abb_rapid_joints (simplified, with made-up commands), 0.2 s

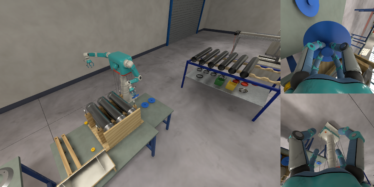R joints 46 77 -22 110 96 -111 -130, 390 -397 527, -3 5 -100, -99 13 4, 76, tips 0 -44 123, 44 0 123, 0 44 123, -44 0 123. L joints -28 9 12 132 -28 -94 -61, 169 539 263, 0 70 -72, -73 48 48, 19, tips 0 15 123, 15 0 123, 0 -18 123, -18 0 123. Torso joints 479. Base. Camera 1028 1671 1464, -50 -58 -64, -73 68 -4
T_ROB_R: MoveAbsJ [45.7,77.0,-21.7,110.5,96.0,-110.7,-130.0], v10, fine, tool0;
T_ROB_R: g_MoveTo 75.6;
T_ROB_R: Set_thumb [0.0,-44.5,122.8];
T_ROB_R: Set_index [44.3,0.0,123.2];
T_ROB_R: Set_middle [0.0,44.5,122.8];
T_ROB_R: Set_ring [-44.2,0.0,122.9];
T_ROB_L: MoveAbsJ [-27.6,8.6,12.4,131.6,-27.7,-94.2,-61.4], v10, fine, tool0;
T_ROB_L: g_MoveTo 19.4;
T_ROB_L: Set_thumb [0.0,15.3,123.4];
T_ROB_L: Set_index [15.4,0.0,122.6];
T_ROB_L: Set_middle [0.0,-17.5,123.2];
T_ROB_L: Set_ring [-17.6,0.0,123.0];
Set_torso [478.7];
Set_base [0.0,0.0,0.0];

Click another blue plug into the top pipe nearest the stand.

T_ROB_R: g_MoveTo 75.9;
T_ROB_R: Set_thumb [0.0,-45.1,122.7];
T_ROB_R: Set_index [45.1,0.0,123.1];
T_ROB_R: Set_middle [0.0,44.7,122.9];
T_ROB_R: Set_ring [-44.4,0.0,122.9];
T_ROB_L: MoveAbsJ [-21.3,7.1,3.6,127.6,-41.8,-97.2,-58.4], v300, fine, tool0;
T_ROB_L: g_MoveTo 4.2;
T_ROB_L: Set_thumb [-1.0,-3.8,113.0];
T_ROB_L: Set_index [-8.6,-3.0,108.6];
T_ROB_L: Set_middle [-3.0,12.5,103.2];
T_ROB_L: Set_ring [10.4,-3.0,106.0];
